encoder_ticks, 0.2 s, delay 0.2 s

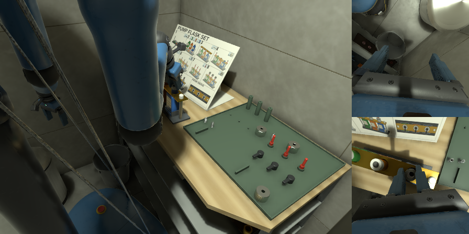R joints -38 2 109 -15 -86 -150, 470 17 865, 47 5 -88, 10 -99 0, 26. L joints 78 -3 71 0 -68 -60, 143 510 607, 0 0 -100, -30 95 0, 94. Torso joints 682. Base. Camera -111 -480 1290, 61 51 -61, 66 -75 2
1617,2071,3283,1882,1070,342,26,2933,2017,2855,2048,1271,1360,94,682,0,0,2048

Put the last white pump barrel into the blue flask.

1617,2071,3282,1882,1071,342,37,2933,2017,2855,2048,1271,1360,94,682,0,0,2048
